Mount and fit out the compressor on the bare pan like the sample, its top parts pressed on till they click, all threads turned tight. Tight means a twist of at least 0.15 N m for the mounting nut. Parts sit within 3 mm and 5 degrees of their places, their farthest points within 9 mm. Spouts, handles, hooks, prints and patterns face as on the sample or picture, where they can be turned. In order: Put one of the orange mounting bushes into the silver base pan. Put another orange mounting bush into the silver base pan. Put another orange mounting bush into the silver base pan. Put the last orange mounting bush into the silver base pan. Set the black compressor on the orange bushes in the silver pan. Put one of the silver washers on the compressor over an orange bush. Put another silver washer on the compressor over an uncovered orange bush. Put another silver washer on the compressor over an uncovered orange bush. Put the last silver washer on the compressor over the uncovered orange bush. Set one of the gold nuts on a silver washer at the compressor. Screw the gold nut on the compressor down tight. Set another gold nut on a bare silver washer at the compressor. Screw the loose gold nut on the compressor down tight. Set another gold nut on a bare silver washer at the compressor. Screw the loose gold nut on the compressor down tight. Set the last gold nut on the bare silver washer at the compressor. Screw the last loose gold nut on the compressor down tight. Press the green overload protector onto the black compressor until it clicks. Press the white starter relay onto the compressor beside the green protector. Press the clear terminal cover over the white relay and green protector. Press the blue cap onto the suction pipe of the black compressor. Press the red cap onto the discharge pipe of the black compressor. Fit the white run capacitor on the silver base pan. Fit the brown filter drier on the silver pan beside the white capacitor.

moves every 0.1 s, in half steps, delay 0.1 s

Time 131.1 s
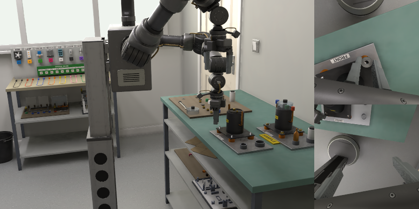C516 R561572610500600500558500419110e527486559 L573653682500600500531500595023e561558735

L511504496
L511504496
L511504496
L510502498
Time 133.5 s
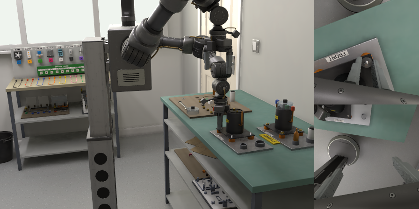C516 R561572610500600500558500419110e527486559 L577659681500600500531500595022e561563732

L500474500
L499448502
L499434517500492500500e507450525
L497436538500482500500e507438540
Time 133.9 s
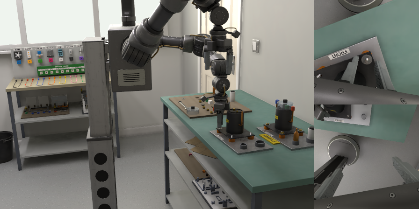C516 R561572610500600500559500419110e527487559 L577653681500600500530500595035e562557735

L496462559500470500500e506458557
L496486575500462500504
L496506581499460502500
L497504584499458502500
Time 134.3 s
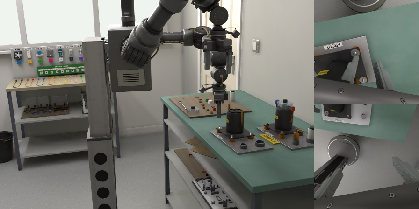C516 R561572610500600500559500419110e527487559 L576646693501600500509500600037e562552748

L496506581500458500500
L495506578502458501500
L494506580502458501500
L496504581500460500500
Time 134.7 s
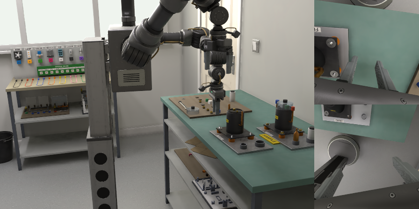C516 R561572610500600500559500419110e527487559 L576647707500600500483500599039e560553760

L496504581500460500500
L496504581500458500500
L497506579500460500500e473500567
L497506579500460500500
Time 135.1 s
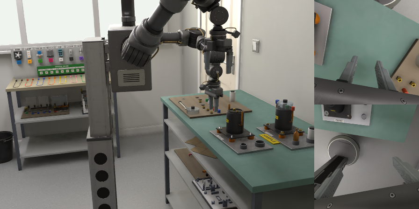C516 R561572610500600500559500419110e527487559 L575648725500600500453500588039e554555779

L496506581500460500500
L494504580500460500500
L496504581500458500500
L496504581500458500500
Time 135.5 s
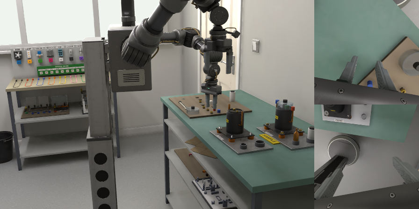C516 R561572610500600500558500419110e527487559 L574649742500600500430501571039e547556792

L496506581502458501500
L496506581502460501500
L497506579500460500500e459496550
L497504579500458500500
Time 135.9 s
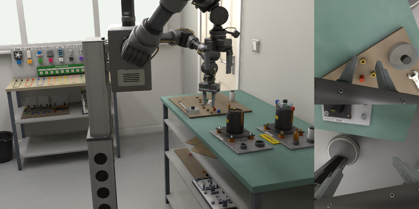C516 R561572610500600500559500419110e527486559 L573650758500600500413500548039e539556803

L496504581500458500500
L496504581500460500500
L497504579500460500500
L496504581500458500500
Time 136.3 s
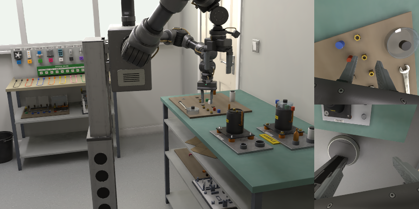C516 R561572610500600500559500419110e527486559 L572651774500600500402500522039e530556811

L496506581500458500500
L495506578500460500500
L496506576502460501500
L497506568502464501500
